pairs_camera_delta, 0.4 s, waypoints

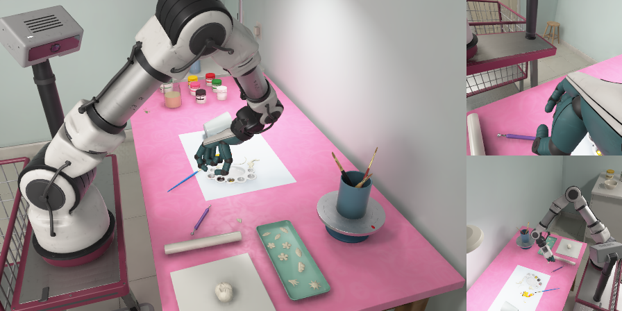R -60 51 1087, -18 97 19, -83 -25 50, 12, tips 17 28 106, 18 66 108, 6 43 74, -10 40 66. Camera 1518, -1 -84 -54

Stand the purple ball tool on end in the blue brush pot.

position x=+7 y=+39 z=+91 rotation rx=+0.2 ry=-13.0 rz=-5.1 grip=-1 thumb thumb_x=+0 thumb_y=+0 thumb_z=+0 index index_x=+0 index_y=+0 index_z=+0 middle middle_x=+0 middle_y=+0 middle_z=+1 ring ring_x=+0 ring_y=+0 ring_z=+0
